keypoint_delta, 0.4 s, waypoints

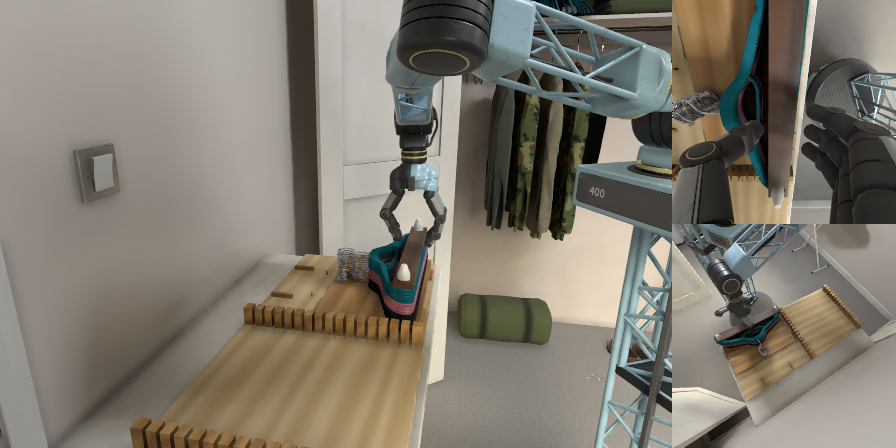R 185 370 1107, 3 100 -1, 97 -4 -25, 55, tips 0 -41 175, 30 37 178, 0 38 178, -30 37 178. Base. Camera 541, 0 30 96, 100 1 0

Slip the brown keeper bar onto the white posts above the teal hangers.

R528421493489500503510499497t500494500i500507500m500506500r500506500 B500500500
